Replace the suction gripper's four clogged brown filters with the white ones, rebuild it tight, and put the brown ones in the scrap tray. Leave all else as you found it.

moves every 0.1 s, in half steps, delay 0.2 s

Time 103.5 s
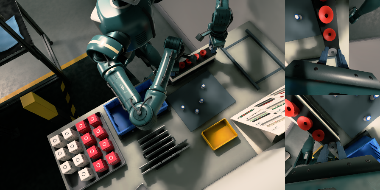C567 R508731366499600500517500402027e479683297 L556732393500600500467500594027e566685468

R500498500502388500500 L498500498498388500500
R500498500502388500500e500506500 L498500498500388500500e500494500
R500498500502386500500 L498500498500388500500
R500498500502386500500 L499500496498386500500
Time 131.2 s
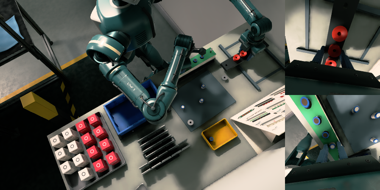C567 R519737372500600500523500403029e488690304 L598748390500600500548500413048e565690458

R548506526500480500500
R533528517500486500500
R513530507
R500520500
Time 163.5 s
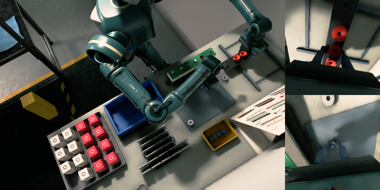C567 R546751353500600500549500413036e489698305 L598748390500600500548500413048e565690458

R500500500500500500464
hold
hold
hold
hold
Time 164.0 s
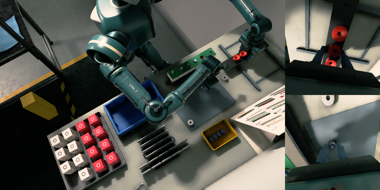C567 R546752353500600500549500413020e489698305 L598748390500600500548500413048e565690458

hold
hold
hold
R499470516
R499442536
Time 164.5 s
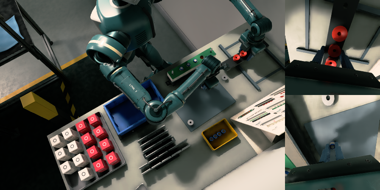C567 R546752353500600500549500413016e489698305 L598748390500600500548500413048e565690458

R500430559
R501434574e543462539
R501436584
R500442588
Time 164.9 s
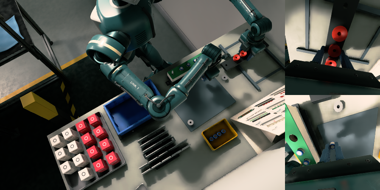C567 R546738364500600500549500413016e495692310 L598748390500600500548500413048e565690458

R500456588
R500474582
R499500555
R499520524
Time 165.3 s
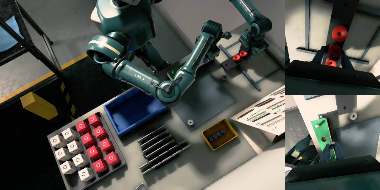C567 R546729383500600499549500413016e504686322 L598747390500600500548500413048e565690458

R499522506
hold
hold
hold
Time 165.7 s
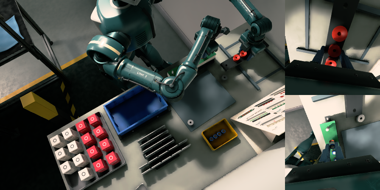C567 R546732386500600500549500413016e506688324 L598748390500600500548500413048e565690458

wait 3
R500510500
R498520500
R498526500
R500524500
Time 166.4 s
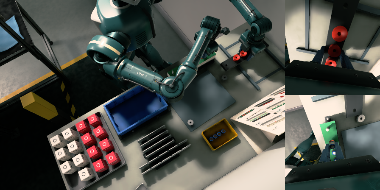C567 R546733386500600500549500413016e505689324 L598748390500600500548500413048e565690458

R500524500
hold
hold
hold
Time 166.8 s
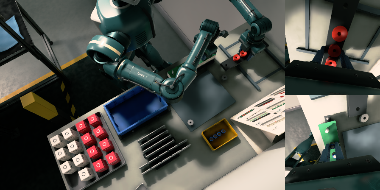C567 R546737386499600500549500413016e505691324 L599748390500600500548500413048e565690458

R500500498500500500513
hold
hold
R500500502
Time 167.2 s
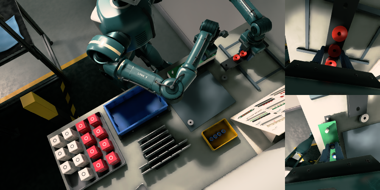C567 R546737386500600500549500413022e505691324 L598748390500600500548500413048e565690458

hold
hold
hold
R496472489500496500512
